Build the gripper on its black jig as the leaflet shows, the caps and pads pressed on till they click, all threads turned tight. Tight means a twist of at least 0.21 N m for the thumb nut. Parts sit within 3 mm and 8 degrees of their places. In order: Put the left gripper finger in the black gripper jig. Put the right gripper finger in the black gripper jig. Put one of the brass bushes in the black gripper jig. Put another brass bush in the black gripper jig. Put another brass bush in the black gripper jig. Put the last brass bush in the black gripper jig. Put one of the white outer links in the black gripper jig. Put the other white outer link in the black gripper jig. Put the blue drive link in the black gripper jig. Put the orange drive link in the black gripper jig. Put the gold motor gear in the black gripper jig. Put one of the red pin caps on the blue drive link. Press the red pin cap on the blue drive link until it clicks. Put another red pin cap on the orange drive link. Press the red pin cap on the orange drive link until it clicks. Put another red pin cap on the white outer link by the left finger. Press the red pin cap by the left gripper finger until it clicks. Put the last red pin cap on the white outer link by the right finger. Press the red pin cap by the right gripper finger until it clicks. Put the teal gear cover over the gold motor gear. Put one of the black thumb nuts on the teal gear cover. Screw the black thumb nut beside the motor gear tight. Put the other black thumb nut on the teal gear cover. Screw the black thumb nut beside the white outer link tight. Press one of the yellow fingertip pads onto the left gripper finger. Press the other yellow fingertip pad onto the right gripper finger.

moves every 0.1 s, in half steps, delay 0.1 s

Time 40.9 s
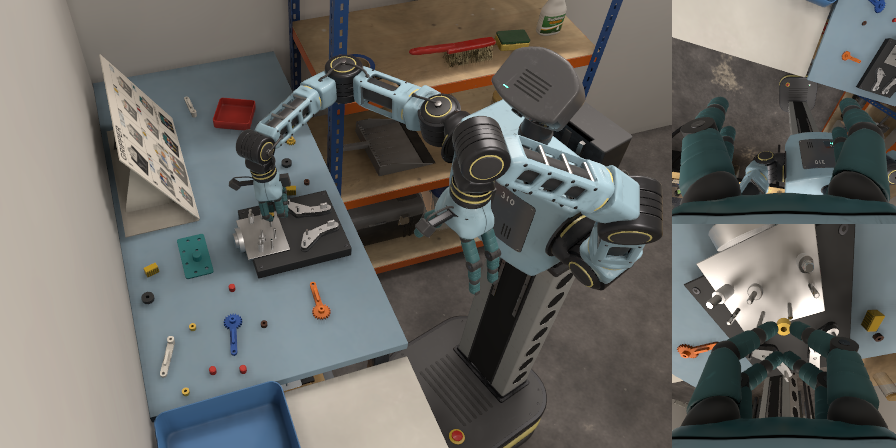C549 R471818533518598500499501600010t519487631i519513631m481505629r481492629e512760590 L552709417500600500444500583112t519566631i519434631m481434631r481566631e618693425

Rt500502499i500495498m500502500r500499500
hold
Rt500503499
R502500499
hold
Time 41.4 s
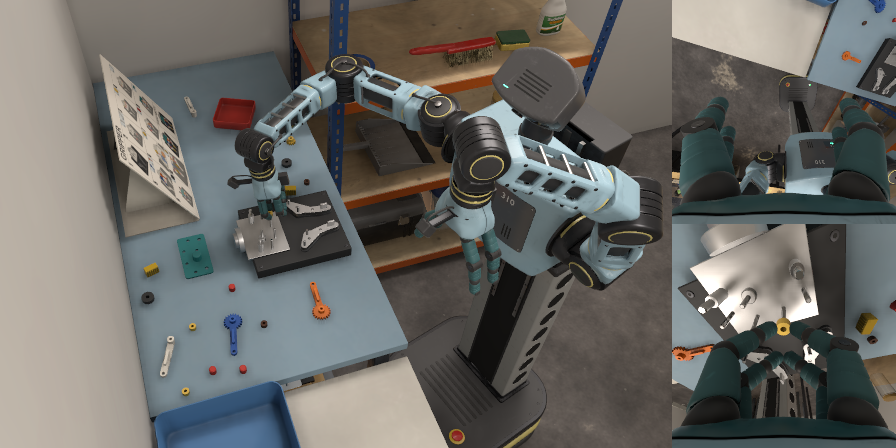C549 R471819534518598500498500600011t519486631i519513631m481507629r481491629e512760590 L552709417500600500444500583112t519566631i519434631m481434631r481566631e618693425

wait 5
R503496498
hold
hold
R503498498
hold
hold
hold
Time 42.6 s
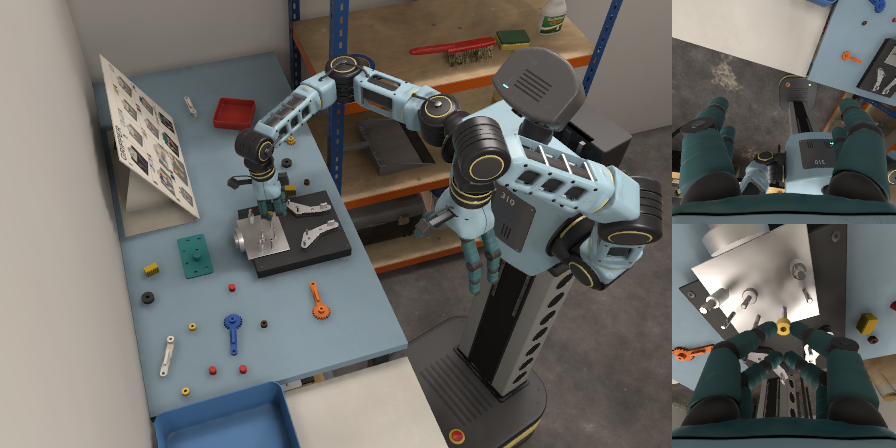C549 R471819533518598500498500600011t519486631i519513631m481507629r481491629e512760590 L552709416500600500444500583112t519566631i519434631m481434631r481566631e618693425

R504500500
R505502502
R505504502
R504504500
R504508500
R502510499
R503512501
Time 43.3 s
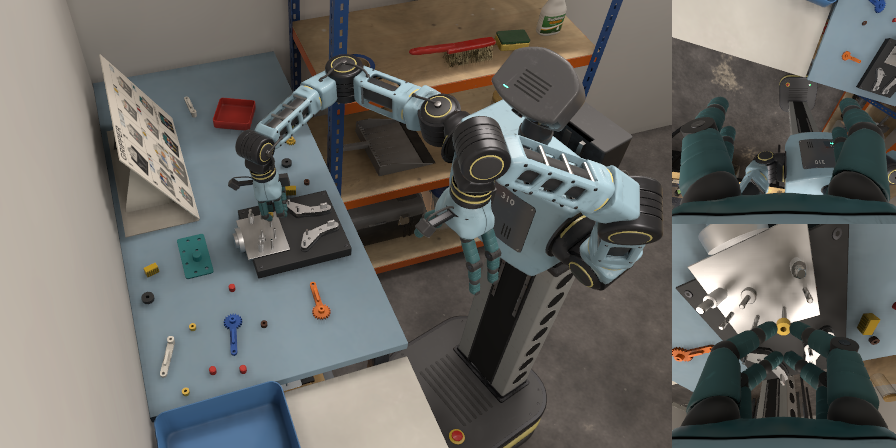C549 R471820533518598500498500600011t519486631i519513631m481507629r481491629e512760590 L552709416500600500444500583112t519566631i519434631m481434631r481566631e618693425

R502512499
R503512498
R503512498
R503512498
R502512499
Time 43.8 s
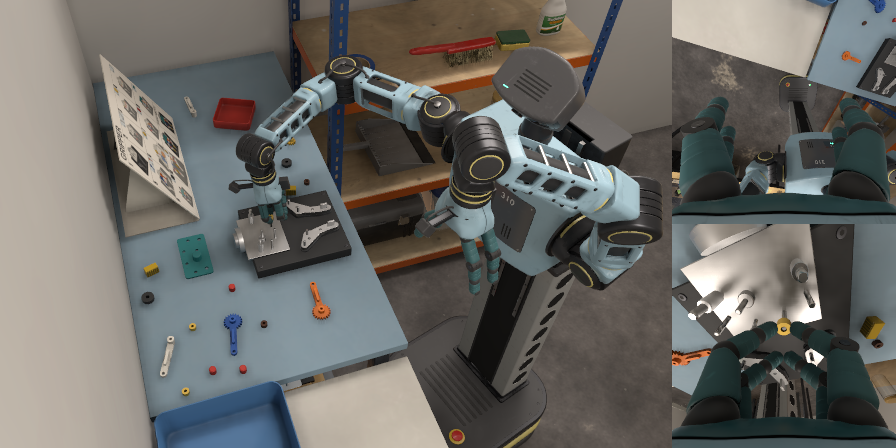C549 R471823533518598500498500600011t519486631i519514631m481507629r481491629e512761590 L552709417500600500444500583112t519566631i519434631m481434631r481566631e618693425

R502512499
R503512501
R504512500
R503512501
R502512499
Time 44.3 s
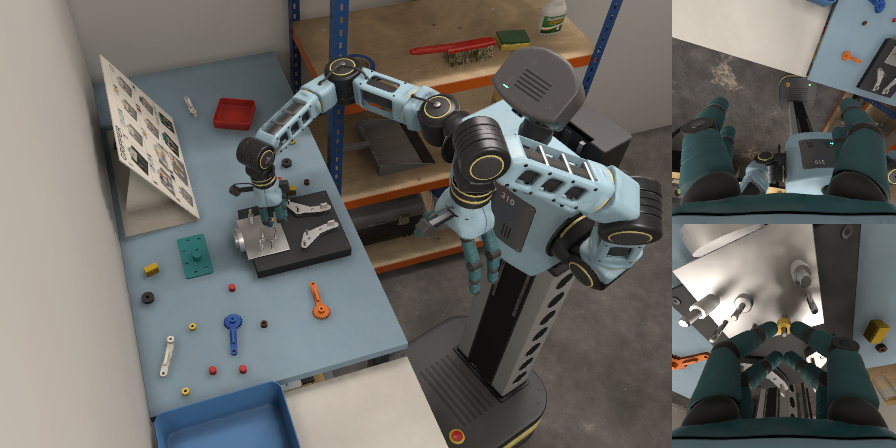C549 R471826533518598500498500600011t519486631i519514631m481507629r481491629e512761590 L552709416500600500444500583112t519566631i519434631m481434631r481566631e618693425

R502512499
R502512499
R503512498
R504514500
R504510500
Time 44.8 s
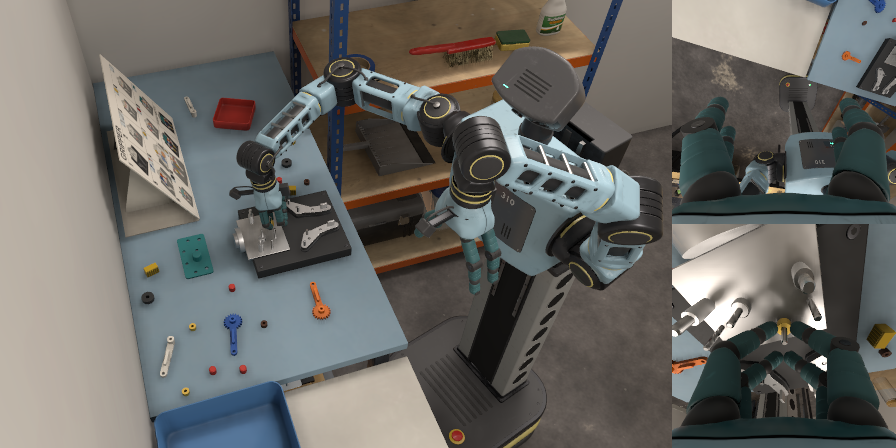C549 R471828533518598500498500600011t519486631i519514631m481507629r481491629e512762589 L552709417500600500444500583112t519566631i519434631m481434631r481566631e618693425

hold
R502502499
hold
Rt500504499i500493498m500498500r500502500
Ri500491497m500497499r500503499
Ri500493498r500502499
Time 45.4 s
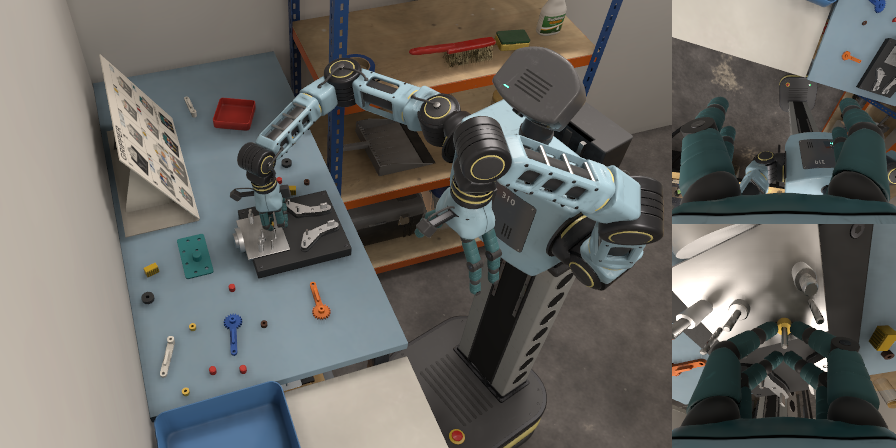C549 R471829533517598500498500600011t519487631i519514631m481506629r481492629e512762589 L552709416500600500444500583112t519566631i519434631m481434631r481566631e618693425

Rt500501500i500498500m500500499r500500499
R503500501t500499500i500501500m500502500r500498500
Rt500497500i500503500m500504500r500496500
Rt500495500i500504500m500505501r500495501
Rt500496500i500504500
hold
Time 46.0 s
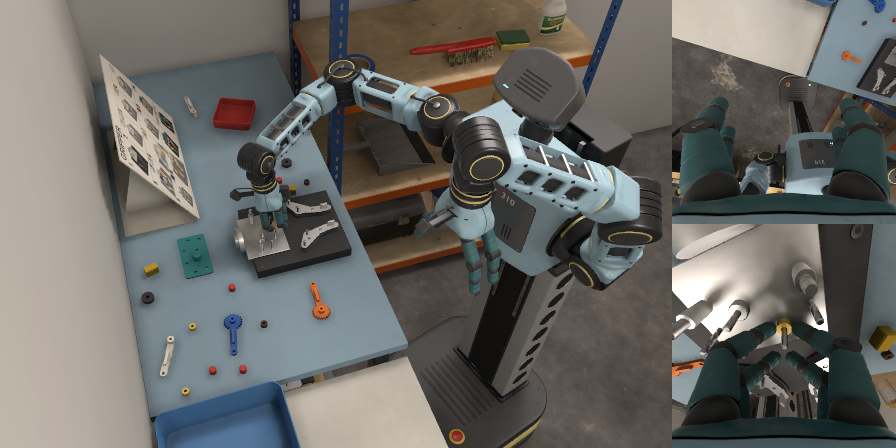C549 R471829533518598500498500600017t519483630i519517630m481511629r481487629e512762590 L552709416500600500444500583112t519566631i519434631m481434631r481566631e618693425

Rt500498500i500503500m500501500r500499500
Rt500498501i500503501
hold
Rt500498501
Ri500502500
hold
Rt500498500
hold
R502496499i500499500
R503490498
R504478500
R507462505t500501500i500499500m500504501r500498501
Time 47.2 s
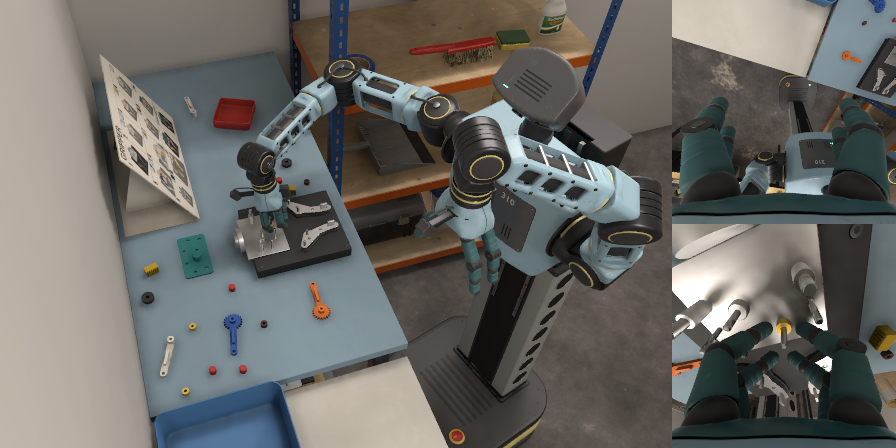C549 R471829533518598500498500600023t519481631i519519631m481511629r481487629e512762590 L552709416500600500444500583112t519566631i519434631m481434631r481566631e618693425

R520442519500496500500t500501500m500506501r500496501
R537424541499494498500r500496501
R557416569501488497500m500505501r500496501
R578420594502486495500t500499500i500501500
R588432613502482492500m500503501r500498501
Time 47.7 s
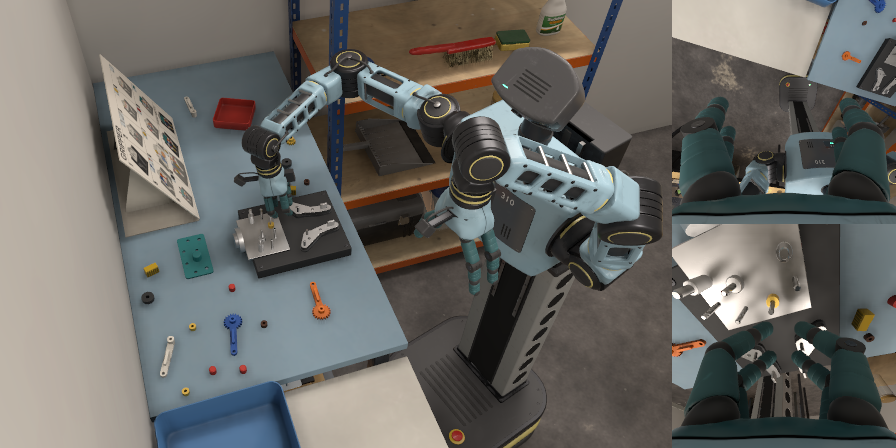C549 R477816541518598501495500600021t519481631i519519631m481518630r481482631e520756599 L552709416500600500444500583112t519566631i519434631m481434631r481566631e618693425

R593446627501480490500r500498500e609460577
R589456636501478490500t500499500i500501500r500498500e618468567
R582468644502476487500m500501500e621470557
R570478651502476487500t500499500i500501500m500501500e616472543
R555484657503474489500m500501500r500499500e603474530
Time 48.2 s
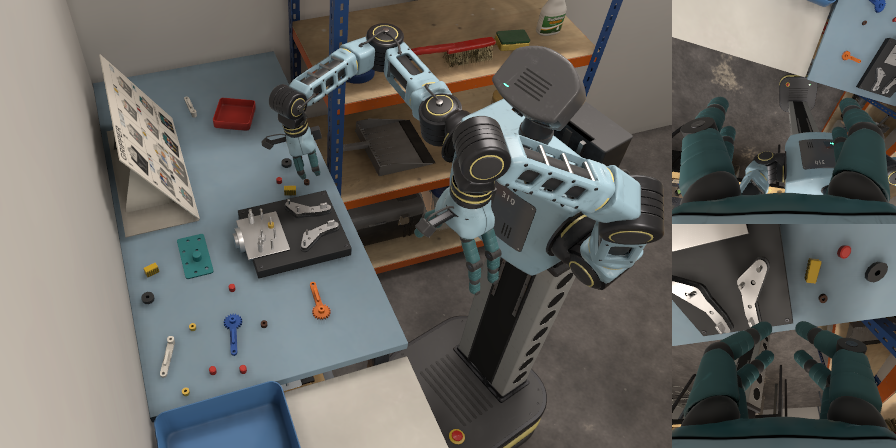C549 R493807567522597504480500598024t519480631i519520631m481520631r481480631e544749612 L552709417500600500444500583112t519566631i519434631m481434631r481566631e618692425

R536490663503474489500t500499500i500501500m500501500r500499500e584480520
R516498665505474488500m500501500e559484511
R494506666506474490500t500499500i500501500m500501500r500499500e527488503
R475514665506476490500m500501500e497496499
R458522663507476492500e472502495
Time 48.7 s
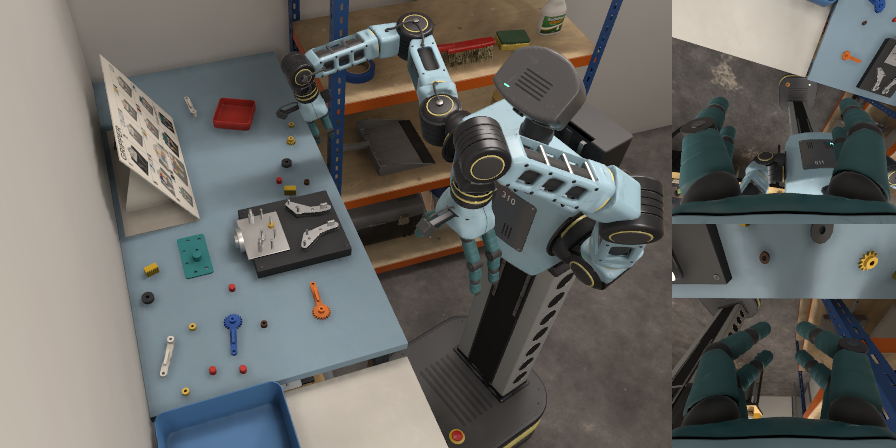C549 R497806599528596510464501593026t519479631i519521631m481521631r481479631e555746615 L552709417500600500444500583112t519566631i519434631m481434631r481566631e618693425

R445528656507476492500e451510490
R437540650506476494500
R432552641507478496500
R435564623507480496500
R445572599508484498500
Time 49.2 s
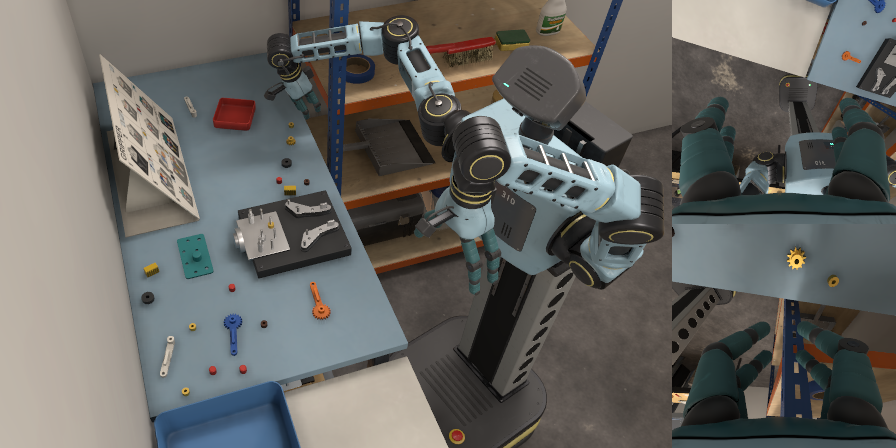C549 R485813629531594516451502587027t519478631i519521631m481522631r481478631e541749611 L552709417500600500444500583112t519566631i519434631m481434631r481566631e618692425

R461568570506488499500
R477556545
R489538525
R496520514504496503500
hold
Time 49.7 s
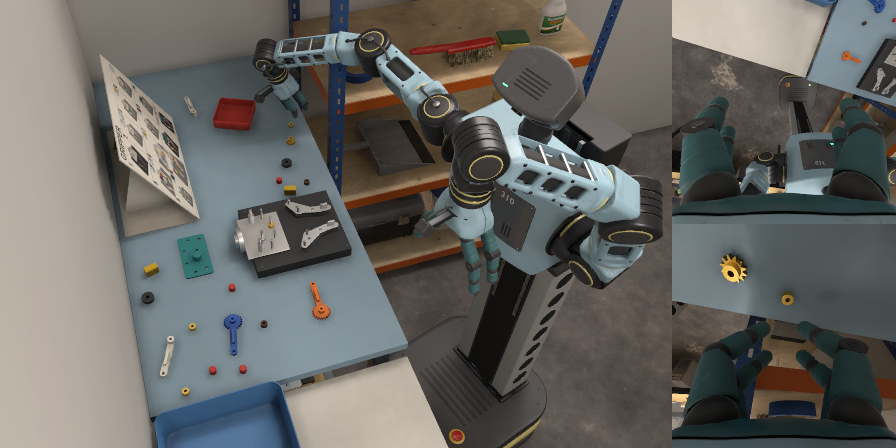C549 R478825641532593520445501584027t519478631i519521631m481522631r481478631e531753607 L552709416500600500444500583112t519566631i519434631m481434631r481566631e619692425

hold
hold
hold
R502504499
R502510499
R503522501
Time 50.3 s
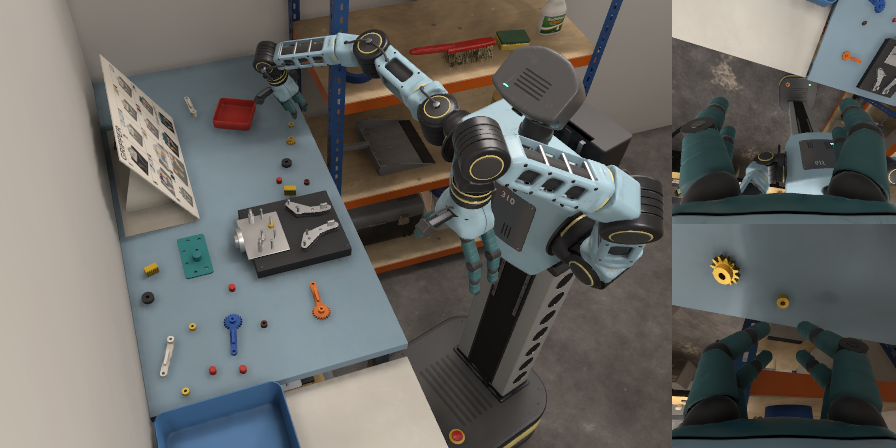C549 R478826641531593521444500583027t519478631i519521631m481522631r481478631e531754607 L552709416500600500444500583112t519566631i519434631m481434631r481566631e618692425

R503532501
R503542501
R503546501
R503542501
R502532499t500506500i500495500m500495500r500505500
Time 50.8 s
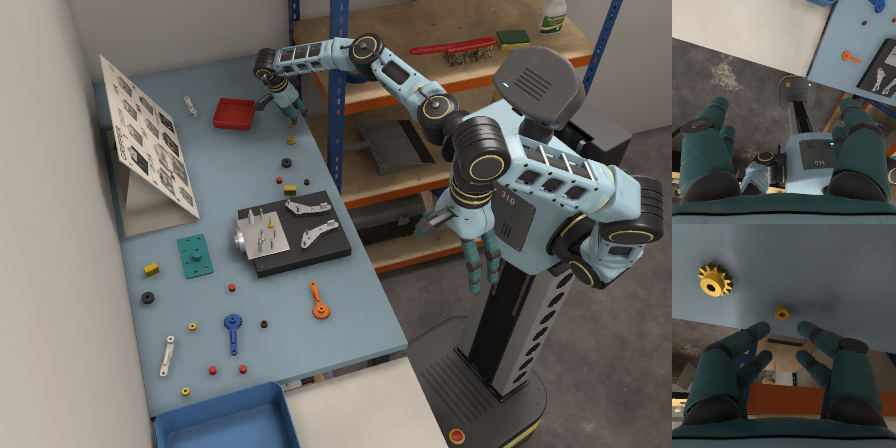C549 R478834641531593521445500583027t519478631i519521631m481522631r481478631e527756605 L552709417500600500444500583112t519566631i519434631m481434631r481566631e618692425

R502522499t500510500i500491500
R502512499t500505500i500496500m500495500r500505500
Rt500504500i500496500m500495500r500505500
Ri500501500m500495500r500505500
Rt500502499i500497499m500497499r500503499
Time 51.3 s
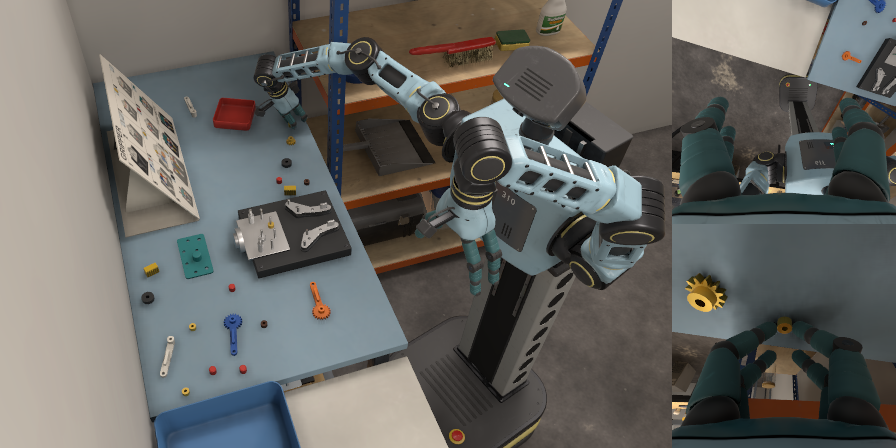C549 R478837641531593521445500583014t518486631i519516631m481515631r481485631e526757604 L553709416500600500444500583112t519566631i519434631m481434631r481566631e618692425

Rt500505498i500491497m500494497r500506497
Rt500506498i500489497m500493497r500507497
hold
hold
Rt500506498m500498499r500502499
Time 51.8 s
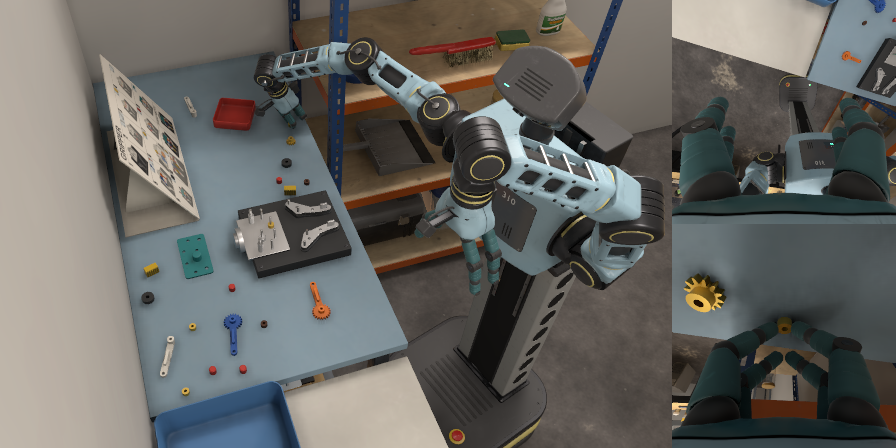C549 R478837642531593521445500583012t518487630i519515630m481508628r481492628e526757604 L552709416500600500444500583112t519566631i519434631m481434631r481566631e618692425

R503502498
R503496498
R503486496
R501470490
R498456464500502500500t500504499i500491497m500500501r500500501
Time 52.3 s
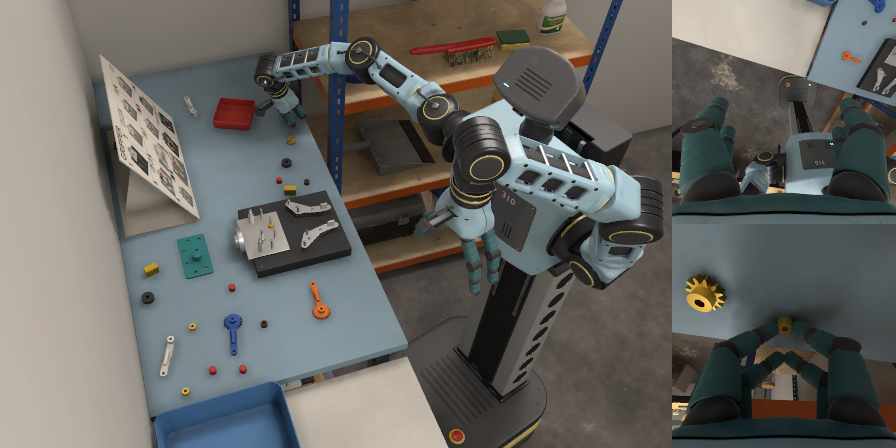C549 R477837641531593521444500583011t518487630i519515631m481507628r481493628e527756604 L552709417500600500444500583112t519566631i519434631m481434631r481566631e618692425

R494446423500504500500t500502499i500494498m500503501r500497501
R489448385500506500500t500503499i500493498m500502501r500498501
R484452360502508499500t500504499m500501500r500499500
R482458348501508497500t500505498i500492497m500498499r500502499
R481464341499508498500t500506498i500491497m500497499r500503499
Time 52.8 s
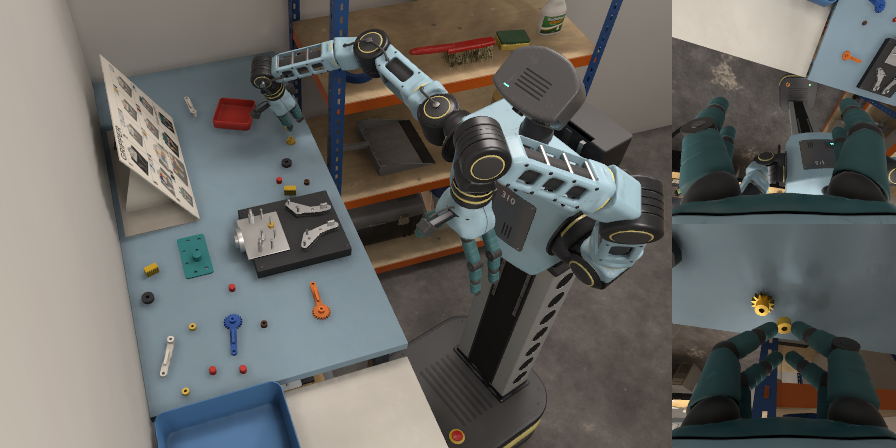C549 R475827623531593520447499585012t518487631i519515631m481509629r481491629e531753607 L552709416500600500444500583112t519566631i519434631m481434631r481566631e618692425

R481468339499508498500i500490496
R480470337499508498500
R482472336499508498500
R482474336499510498500
R482476336
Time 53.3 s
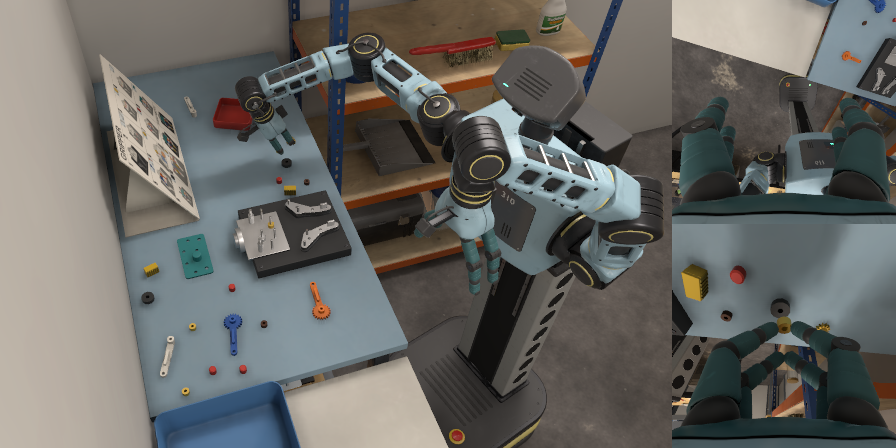C549 R471821591533593519451499587011t518487631i519515631m481507628r481493628e524755602 L552709416500600500444500583112t519566631i519434631m481434631r481566631e618692425

R480478337500508500500
R480480337500508500500e434518434
R482484341498510501500i500491497m500499500e433514425
R484488351498508501500m500498499
R486494368498506501500
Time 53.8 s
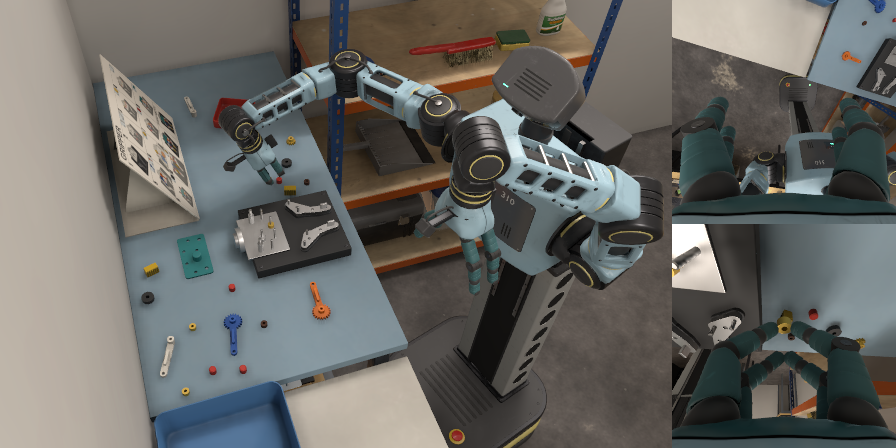C549 R466818559534592517457499590011t518487631i519515631m481507628r481493628e511759589 L552709416500600500444500583112t519566631i519434631m481434631r481566631e618692425

R490500396500506500500i499490496
R493506426t501505499i499492497m500501500r500500499
R497506454t501503499i499495498m500503501r500497501
Ri499495498m500504501
Rt500503499i499495498
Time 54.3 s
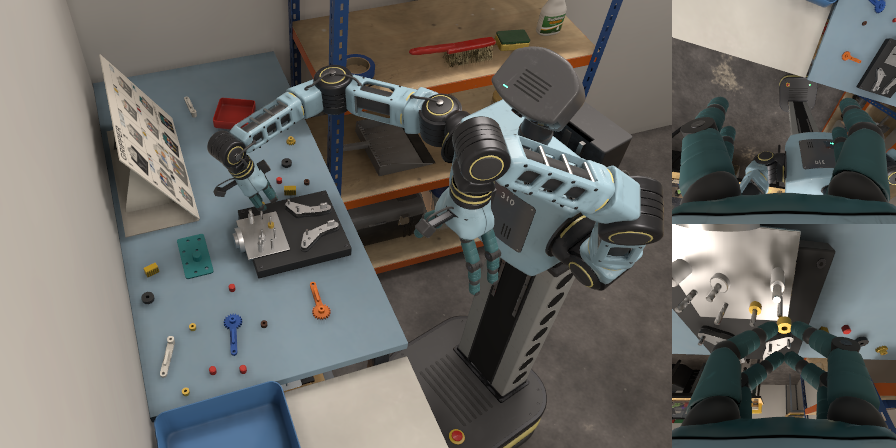C549 R464818541535592516459499591012t519487631i519515631m481508629r481491628e505761579 L552709416500600500444500583112t519566631i519434631m481434631r481566631e618692425

R503500498498500501500
hold
hold
R502498499
hold
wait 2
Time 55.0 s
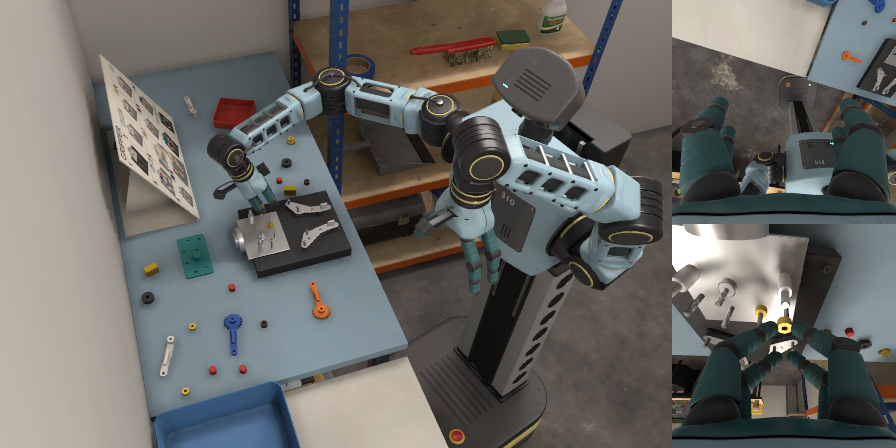C549 R464819541535592516459500591012t519487631i519515631m481511629r481490629e505761579 L552709416500600500444500583112t519566631i519434631m481434631r481566631e618692425

hold
R503500501
R501502502
R502502503
R501504502499500503500
R501506502
R503508501
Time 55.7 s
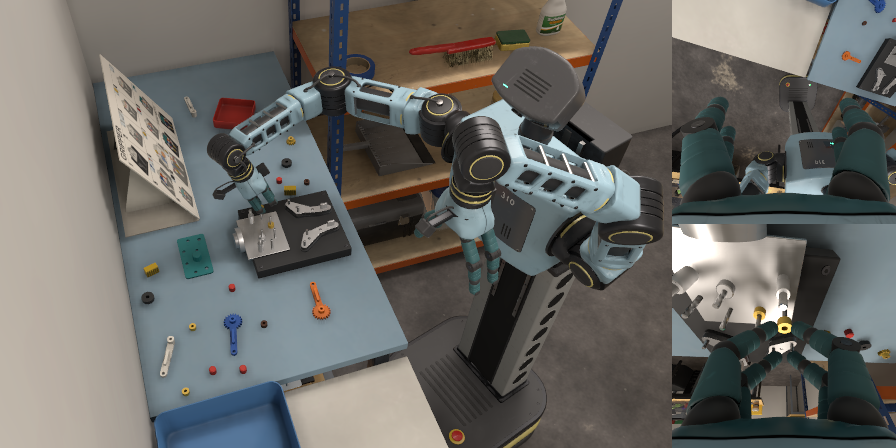C549 R464820541534593515459500591012t519487631i519515631m481511629r481490629e506761580 L552709416500600500444500583112t519566631i519434631m481434631r481566631e618692425

R503510501
R503512501
R502512499
R502512499
R503512501
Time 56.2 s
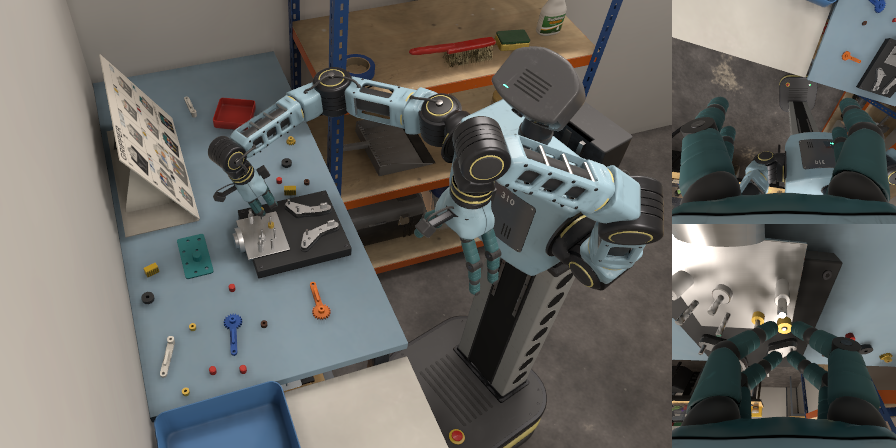C549 R464822541534593515460500591012t519487631i519515631m481511629r481490629e506762579 L552709416500600500444500583112t519566631i519434631m481434631r481566631e618692425

R503512501
R504512500
R503512498
R502512499
R502512499
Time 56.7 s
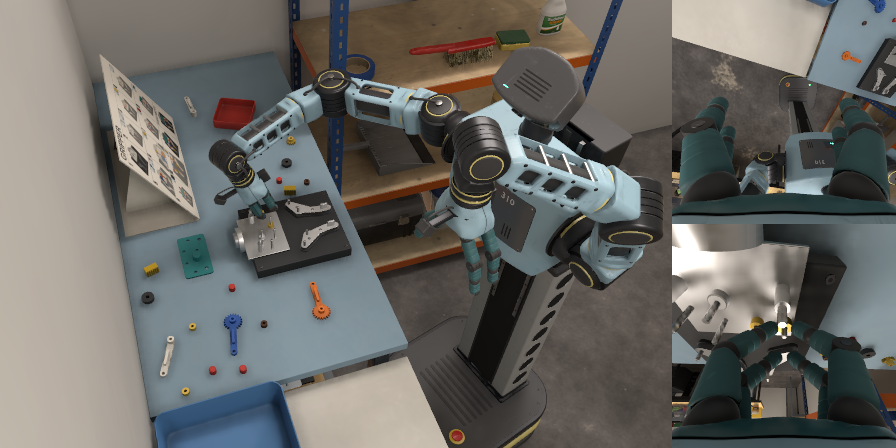C549 R464825541534593515460500591012t519487631i519515631m481511629r481490629e506762579 L552709417500600500444500583112t519566631i519434631m481434631r481566631e618692425

R503512501
R503512501
R503512501
R502512499
hold
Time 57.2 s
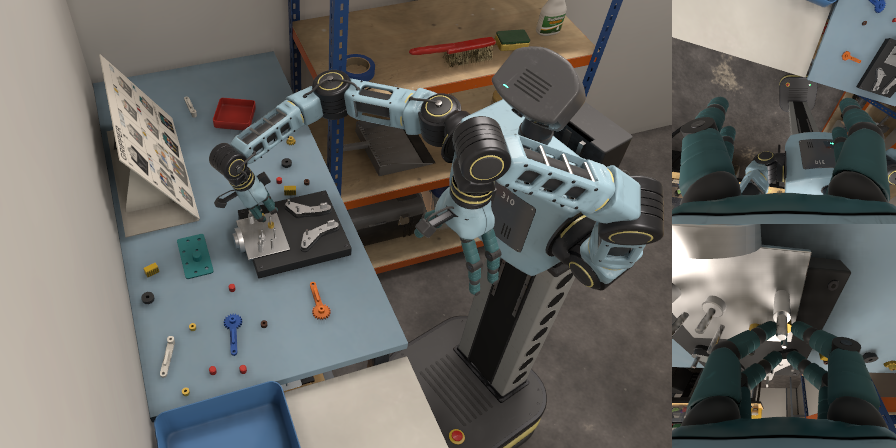C549 R464828541534593515459500591012t519486631i519515631m481511629r481490629e505763579 L552709416500600500444500583112t519566631i519434631m481434631r481566631e618692425

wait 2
Rt500502499i501496499m500499500
Rt500501500i500499500m500499500
Rt500499500i500501500m500501500r500499500
Rt500496500i500503500m500504500r500496500
Ri500503500
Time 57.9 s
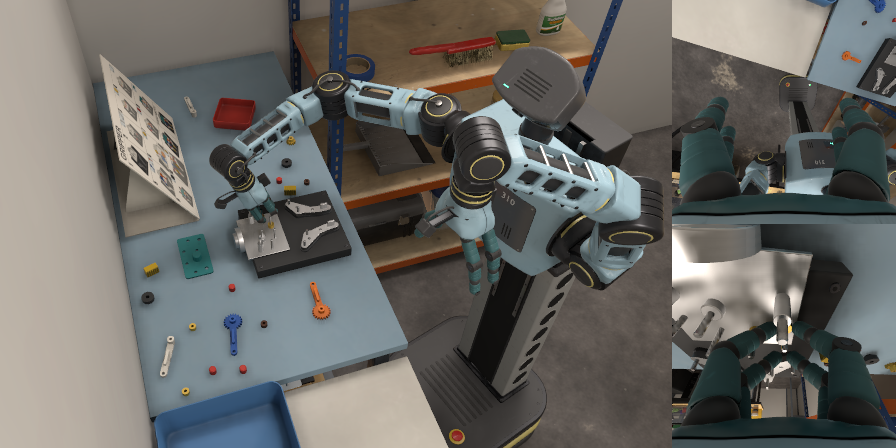C549 R464828541534593515459500591015t519486631i519517631m481512629r481489629e505763579 L552709416500600500444500583112t519566631i519434631m481434631r481566631e618692425

Ri500502500
R504500500i500500499
Rt500498501i500499500
R504496500t500497501
R504492500
R503478501
R502462499m500501501r500499501
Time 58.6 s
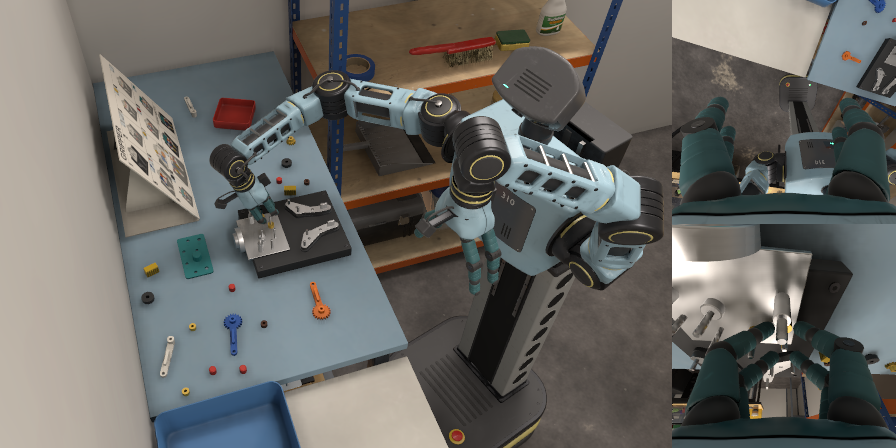C549 R464828541534593515460500591019t519482631i519517631m481514629r481486629e506763579 L552709416500600500444500583112t519566631i519434631m481434631r481566631e618692425

R502444499i500501500m500502501r500497501
R503430498m500503501r500496501
R503424498m500503501r500497501
R503426501r500498501
R503440501
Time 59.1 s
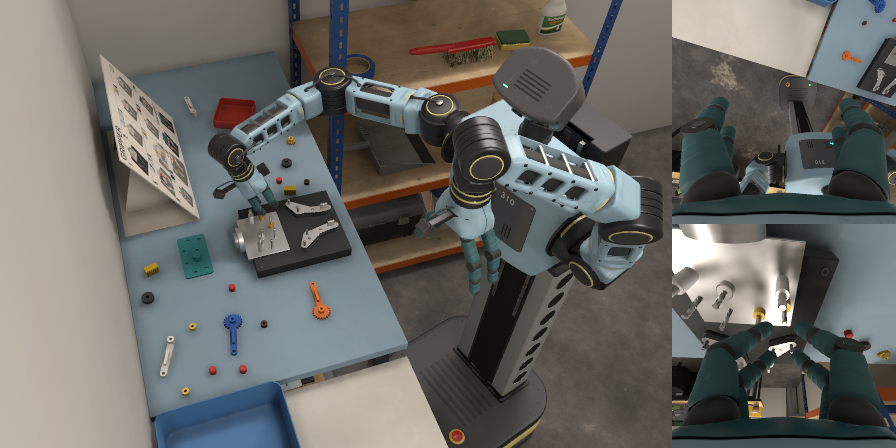C549 R464816541533593515460500591021t519481631i519518631m481517630r481483630e506760580 L552709416500600500444500583112t519566631i519434631m481434631r481566631e618692425

R503456501
R503472498r500499500
hold
hold
hold
